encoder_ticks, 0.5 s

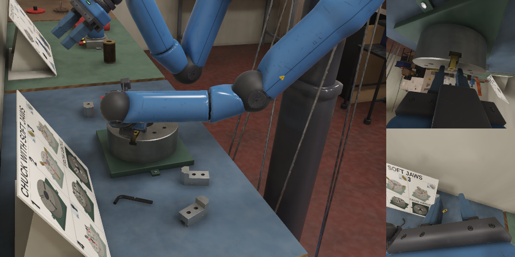R joints 15 12 140 0 -102 155, 528 -336 369, 74 -20 -64, 3 -95 32, 40. L joints -37 33 55 49 -98 80, 381 -224 117, -59 -50 -64, 65 -76 0, 30. Torso joints 783. Base. Camera 947 626 685, -59 -64 -49, -76 65 6
2220,2183,3642,2049,889,3813,40,1623,2421,2669,2607,936,2958,30,783,0,0,2048

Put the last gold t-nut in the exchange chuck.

2257,2209,3510,2125,825,3560,40,1653,2373,2851,2558,864,3039,30,783,0,0,2048
